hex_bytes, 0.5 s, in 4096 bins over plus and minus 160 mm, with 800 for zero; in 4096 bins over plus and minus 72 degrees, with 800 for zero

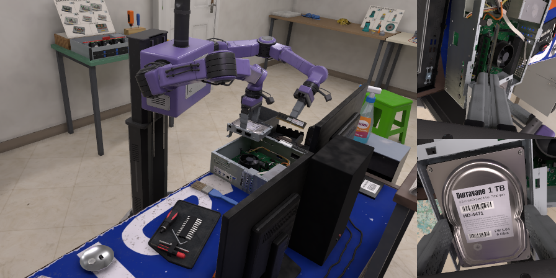R 219 629 1288, 0 100 0, -59 0 -81, 89. L 402 579 1281, -48 71 -51, -47 -70 -54, 1. Base. Camera 1532, 3 49 87, 100 -7 0

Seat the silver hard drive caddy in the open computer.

85E9A55857FB7FB9FF000800800800800800800FFF800800800
